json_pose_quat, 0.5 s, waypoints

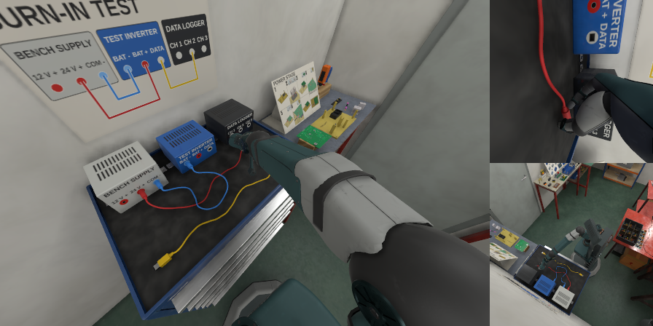R 266 634 973, 61 29 -73, -43 90 0, 14, tips 15 27 125, 15 67 126, 6 43 74. Base. Head 55 50. Camera -16 236 1441, 37 53 -77, 82 -57 0
{"arm": {"position": [0.266, 0.634, 0.973], "rotation": [0.355, -0.208, 0.908, 0.080], "gripper": 0.014, "thumb": [0.015, 0.027, 0.125], "index": [0.015, 0.067, 0.126], "middle": [0.006, 0.043, 0.074]}, "base": [0.000, 0.000, 0.000], "head": [0.960, 0.871]}

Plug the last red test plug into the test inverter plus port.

{"arm": {"position": [0.266, 0.635, 0.972], "rotation": [0.356, -0.207, 0.908, 0.080], "gripper": 0.003, "thumb": [0.015, 0.035, 0.125], "index": [0.016, 0.059, 0.126]}, "head": [0.958, 0.871]}
